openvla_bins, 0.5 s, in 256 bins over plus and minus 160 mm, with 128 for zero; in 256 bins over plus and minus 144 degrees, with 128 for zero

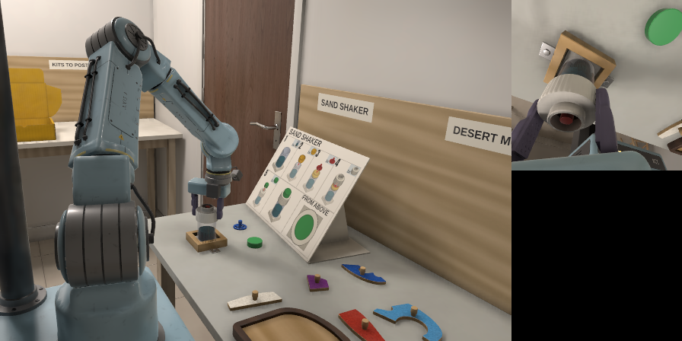R -100 114 1086, -5 96 28, 96 12 -25, 58. Base. Camera 510, 5 -96 -28

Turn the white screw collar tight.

127 127 128 128 129 128 171 128 128 128
